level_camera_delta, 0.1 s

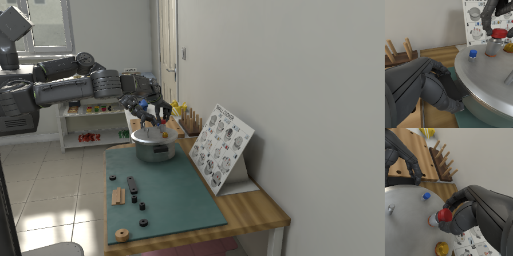R -139 448 1386, 1 100 -1, 57 1 82, 25, tips 12 20 104, 20 56 105, 6 58 105, -9 35 47, -18 35 43. L -214 532 1493, 18 77 -62, -96 0 -27, 60, tips 13 -3 104, 18 -76 105, 4 -76 105, -11 -76 102, -23 -77 91. Base. Camera 624, 0 33 94, 100 0 0

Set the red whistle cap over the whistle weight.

R500505500500500499485t501513497i499493498m500494498r500500500l500500500 L500500500500500500485t499495500i500503500m500502500r501500500l500500500 B500500500
